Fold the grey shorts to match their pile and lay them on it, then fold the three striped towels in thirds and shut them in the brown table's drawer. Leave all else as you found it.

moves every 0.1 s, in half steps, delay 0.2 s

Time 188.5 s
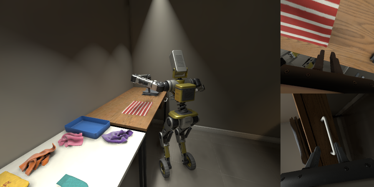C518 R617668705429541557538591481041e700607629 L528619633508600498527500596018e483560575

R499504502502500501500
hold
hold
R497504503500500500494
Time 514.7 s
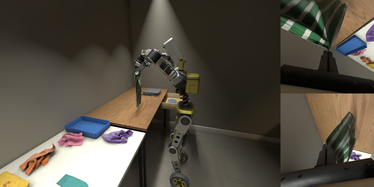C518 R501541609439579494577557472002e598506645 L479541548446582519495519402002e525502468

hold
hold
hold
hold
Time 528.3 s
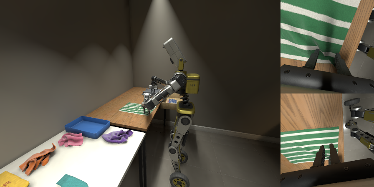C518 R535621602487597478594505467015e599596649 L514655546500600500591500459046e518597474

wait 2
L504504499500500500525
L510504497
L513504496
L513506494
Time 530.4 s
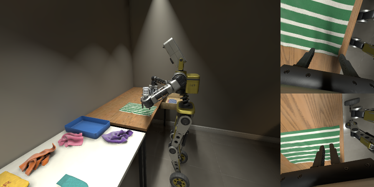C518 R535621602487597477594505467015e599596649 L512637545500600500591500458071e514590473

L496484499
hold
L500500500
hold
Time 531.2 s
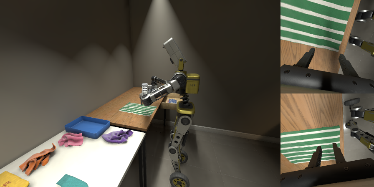C518 R534621602487597478594505467041e598595649 L509629545500600499591500458042e512586474

R426492525509502493500e432472494 L430482526
R421490528509502493500e429466491 L424478527500498500500
R421490528509502495500e433460490 L424476527
R420490526511504495500e435464483 L425476529
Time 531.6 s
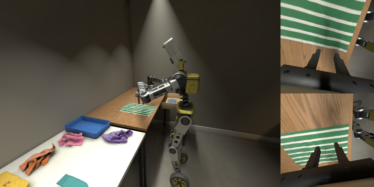C518 R522619607490598483594503465041e589590649 L497626550500600499591499459040e510583479

R420490526511504495500 L423478530502498501500
R420492526511502495500 L423480528
R421492528512502497500 L424480527
R421490528510502497500 L425478529500498500500
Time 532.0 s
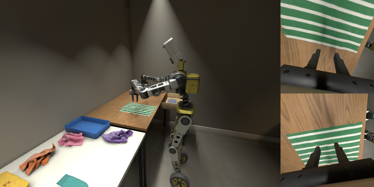C518 R504617613495599491593501464041e573583645 L480620556501600500592499460040e507577489

R423490528509504495500 L427478528
R437492521509502495500 L440484523
R456496514506502498500 L456488514
R477498508 L477494508
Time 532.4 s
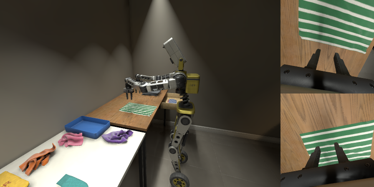C518 R487615619499600498592500462041e559575635 L464616563502600500592499461040e508568504

L493498504
R498500501
hold
hold
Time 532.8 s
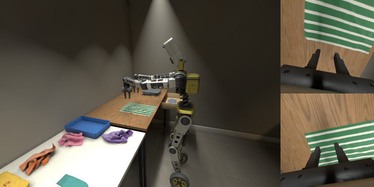C518 R483615621499600499592500461041e554571631 L460615564501600500592499461040e510563512

hold
R500508500e499510498 L499508498e499510496
R500524500e499526498 L499524498e499524496
R500538500e499538498 L500538500e499538498
R500548500e499544498 L501548502e500544500
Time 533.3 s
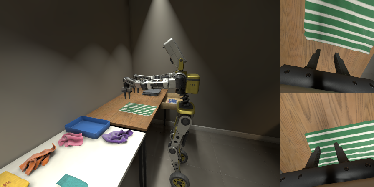C518 R483616621499600499592501461041e554572631 L460616564501600500592500461040e510564512

R500550500e499544498 L501550502e500546500
R500548500e500544500 L500546500e500546500
R500544500e500544500 L500544500e499544498
R500544500e500544500 L500544500e499544498
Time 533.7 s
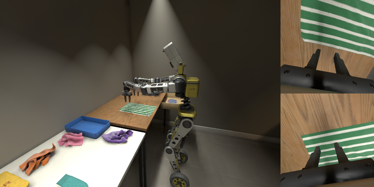C518 R483628621499600499592500461041e554584630 L460628564501600500592499461040e510575512

R500544500e499544498 L500544500e500544500
R500540500e499540498 L500540500e500542500
R500536500e500536500 L500536500e499538498
R502526499e498534501 L500526500e498534499
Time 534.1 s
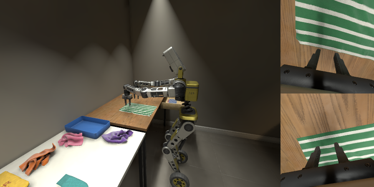C518 R483636621499600499592500461041e554591630 L460637564501600500592499461040e510583512

R500512500 L500512500
hold
hold
hold
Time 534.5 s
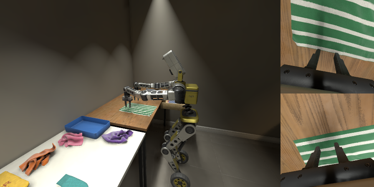C518 R483641621499600499592501461041e554598630 L460641564501600500592499461040e510589512

hold
R502510499 L500510500
R504520499502500499500 L500520500
R504532501 L498530501
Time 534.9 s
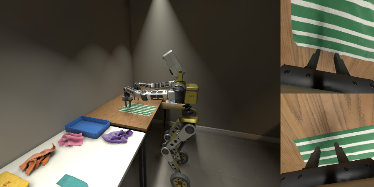C518 R483641621499600499592501461041e554598630 L460641564501600500592499461040e510589512

R504538501 L498538501501500502500
R504542501499500498500 L500542500
R504540499 L499540498
R504534499 L500532500
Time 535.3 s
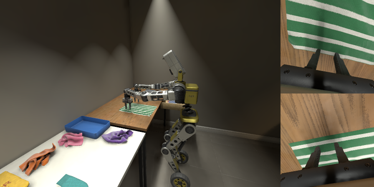C518 R484648621500600500592500461041e555601630 L460648564500600500592500461040e510592512

R502524501 L500524500
R502512501 L500512500
L500504500
R500500500
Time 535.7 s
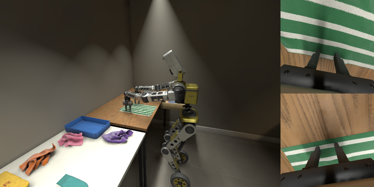C518 R485655621500600500592500461041e556603630 L460654564500600500592500461040e511595513

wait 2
R500502500 L500502500
R500506500 L500504500
R500508500 L500506500
R500508500
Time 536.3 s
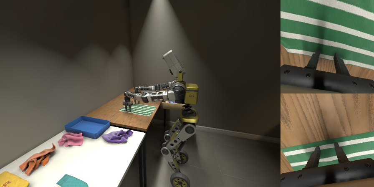C518 R485655621500600500592500461041e556604630 L460655564500600500592500461040e511595513

R500508500 L500502500
L500504500
hold
hold
hold
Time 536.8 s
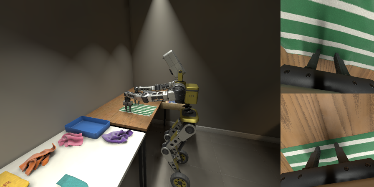C518 R485656621500600500592500461041e556604630 L460655564500600500592500461040e512595513

L500506500
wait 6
R500508500500500500490 L500506500500500500490
R500508500500500500490 L500506500500500500490
R500508500500502500490 L500506500500500500490
L498506501500500500490
R500506500 L498506501500500500490
R500506500500500500490 L498506501500500500490
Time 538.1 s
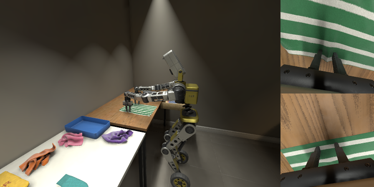C518 R485656621500600501592500461041e556604630 L460655564499600500592501461030e511595513

R500508500500500500490
R500508500500500500490 L500504500
R500508500499500498490 L500504500500500500490
R500506500499500498490 L500506500500500500490
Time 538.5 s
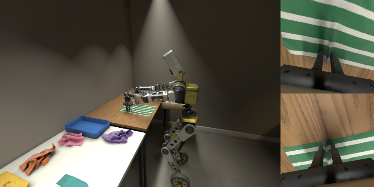C518 R485656621500600501592500461021e556604630 L460655564499600500592501461020e512595514

R501506502500500500494 L500506500499500498490
R501508502500500500494
hold
hold
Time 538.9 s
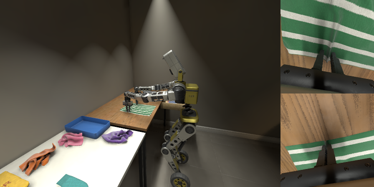C518 R485656621500600501592500461003e556604630 L460655564500600500592500461020e512595514

L498504501500500500495
L498506501500500500495
hold
hold
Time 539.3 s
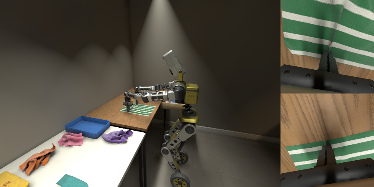C518 R485656621500600501592500461003e556604630 L460655564500600500592500460003e512595514

hold
L499504498
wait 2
R501506502 L498506501
hold
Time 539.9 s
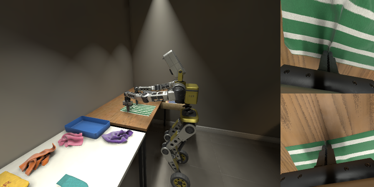C518 R485656621500600501592500461003e556604630 L460655564500600500592500460003e512595514

hold
R501508502
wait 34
R502498501 L500496500
R502486501 L499484498
R502470499 L501468498
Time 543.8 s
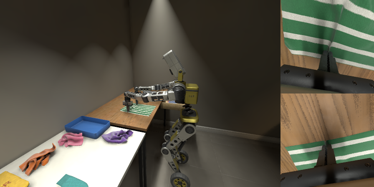C518 R485656621500600501592500461003e556604630 L460655564500600500592500460003e512595514

R501458498 L504458499
R501456498498500501500 L502456499
R502456499 L502456499
R504454499 L502456499
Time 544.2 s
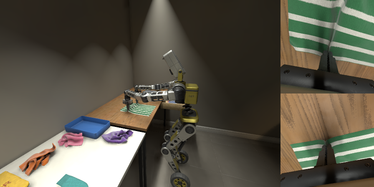C518 R485650621501600501592500461003e556602631 L461649564500600500592500460003e510593511

R504456499 L502456499
R502466499 L502466499
R500476500 L502476499
R500488500 L502488499
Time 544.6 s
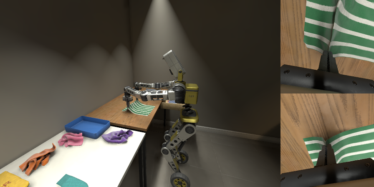C518 R486640620500600500592500460003e555598632 L461640564500600500592500460003e509589510

R500496500
hold
hold
hold
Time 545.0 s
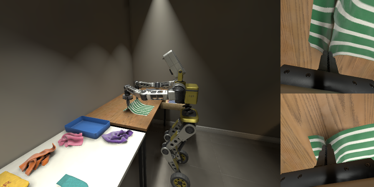C518 R486637620500600500592500461003e555596633 L461636563500600500592500461003e509588509

hold
R504484499 L508482498
R508462498 L517462493
R513438494501502502500 L526440489500502500500
R516424491e503456518 L532426487
R521420492500502500500e508442523 L534420487499502498500
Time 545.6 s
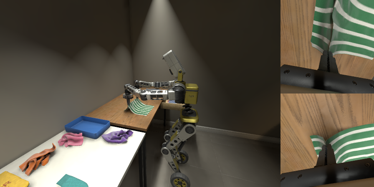C518 R487633620500600500592500460003e555595633 L463632563500600500592500460003e508587507

R525422491499504498500e510436520 L532422487499502498500e491462475
R526428489e511440518 L530428490e496448476
R528430488500502500500e515442517 L526432489500502500500e496442478
R532432487500502500500e517442516 L524434489500504500500e500440479
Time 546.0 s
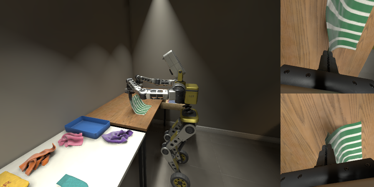C518 R491616618500600500591500459003e557583638 L470616560500600500591500459003e505581501

R533436485e518442514 L522436490e504440484
R533440485500502500500e520444511 L518440491499502498500e508442490
R535442484500504500500e523446508 L515442494e511444493
R537446484e525446508 L511446495500504500500e513448496
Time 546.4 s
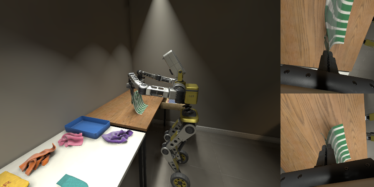C518 R498599615500600500590501457003e562568641 L476599557500600500590500457003e506565495

R538450481498506499500e526446505 L509450493500508500500e514454498
R541450476498516499500e528444503 L505450495499516498500e515460502
R543452469500524500500e531442500 L503452495500524500500e514460505
R548454464500528500500e532440497 L502454493500528500500e516462504
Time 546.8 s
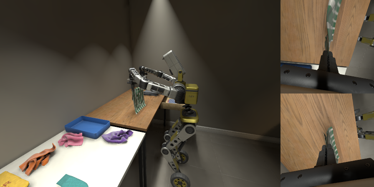C518 R506589611500600500589500454003e566559643 L478589556500600500589500454003e508556495

R552454456500530500500e535440492 L500454492500528500500e516464504
R553458452500528500500e536440486 L500458492500528500500e516466506
R553466450499528498500e529450486 L500466494500528500500e516470506
R546474450499530498500e519466486 L499474496500528500500e514478505
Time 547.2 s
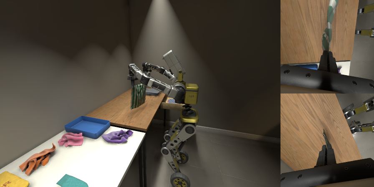C518 R517577602499600500576501435003e575542641 L478577555500600500576500436003e512546496

R541482451500530500500e513474488 L498482499500528500500e510486506
R537490453500528500500 L498490501500530500500
R532494452500528500500 L497494503500530500500
R526496451500530500500 L495496505500530500500
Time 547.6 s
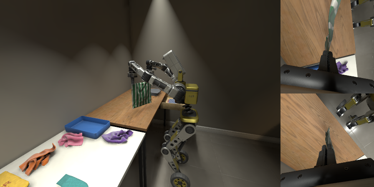C518 R527572591499600501560501420003e578535638 L478572554501600500561500420003e515543497

R524496450498530501500 L493498506500528500500
R522496450498530499500 L492498508501528502500
R520498451499530498500 L492498510501530502500
R515500450500530500500 L492500510500530500500
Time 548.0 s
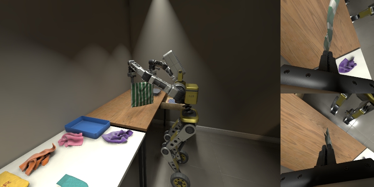C518 R532571581499600500543501410003e578532635 L477571555501600500544499410003e515543500

R511500451500530500500 L494500510500530500500
R508498454500528500500 L495500512500530500500
R506498455500528500500e501476465 L495500514500528500500
R504500455498530501500 L497500518500528500500
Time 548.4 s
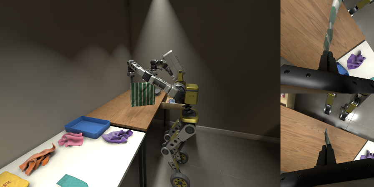C518 R536571570500600501522501402003e577527628 L476571557500600500522500402003e516544504

R502500456498530501500 L499500519500528500500
R501500465500522500500 L498500517500524500500
R497500476500516500500 L499500511500518500500
R499500488 L500500506
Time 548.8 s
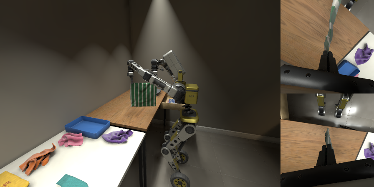C518 R537571560500600500500500400003e577522620 L475571560500600500500500400003e518545510

hold
R500500500500500500500
hold
hold
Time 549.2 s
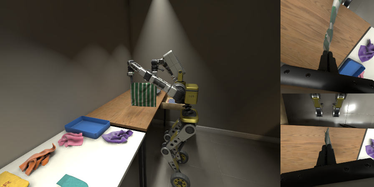C518 R537571557500600500492500400003e576521617 L475571562500600500492500400003e519545513

hold
hold
hold
hold
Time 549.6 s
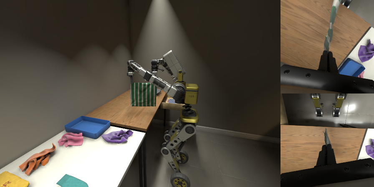C518 R537571557500600500492500400003e576521617 L475571562500600500492500400003e519545513

hold
hold
hold
hold
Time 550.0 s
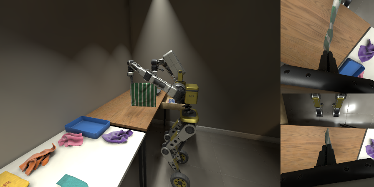C518 R537571557500600500492500400003e576521617 L475571562500600500492500400003e519545513

hold
hold
hold
hold
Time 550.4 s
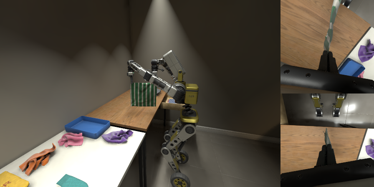C518 R537571557500600500492500400003e576521617 L475571562500600500492500400003e519545513

B500500497
B501500490
B502500483
B503500476
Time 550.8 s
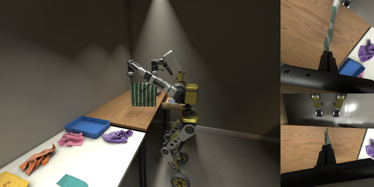C518 R537571557500600500492500400003e576521617 L475571562500600500492500400003e519545513

R501500502 B503500469
L501500502 B504500462
B505500455
L501500502 B505500449
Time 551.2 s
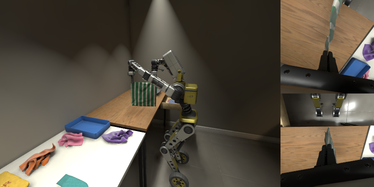C518 R538571564500600500483500401003e584521621 L477571574500600500484500401003e516545523

L501500502500502500500 B506499444
B506499439
R501500502500502500500 B507500434
B507500429
